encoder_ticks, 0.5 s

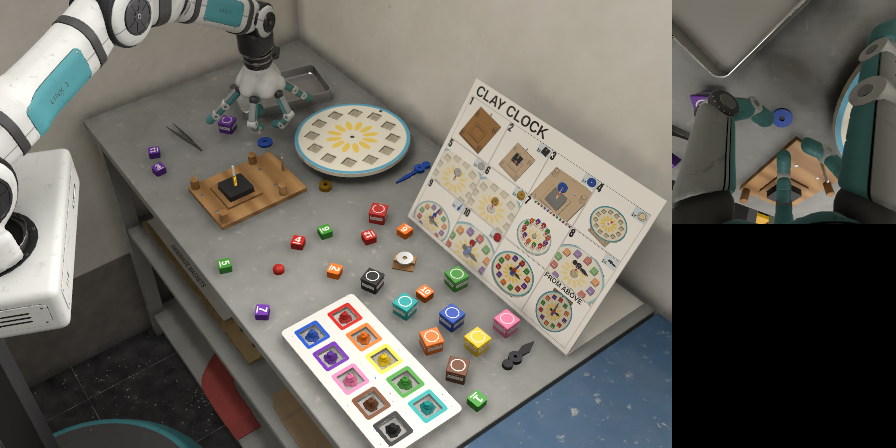R joints -51 68 55 0 56 131, 505 545 833, 0 0 -100, 16 -99 0, 43, tips 0 -31 134, 112 -37 130, 17 23 132, -17 23 132, -112 -37 129. Torso joints 718. Base. Camera 419 -855 1838, 12 72 -69, 98 -19 -3
1471,2827,2676,2049,2687,3544,43,0,-31,134,112,-37,130,17,23,132,-17,23,132,-112,-37,129,718,0,0,2048

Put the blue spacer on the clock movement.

1470,2832,2682,2049,2677,3544,42,0,-30,133,113,-37,129,18,23,132,-17,24,132,-113,-37,129,718,0,0,2048
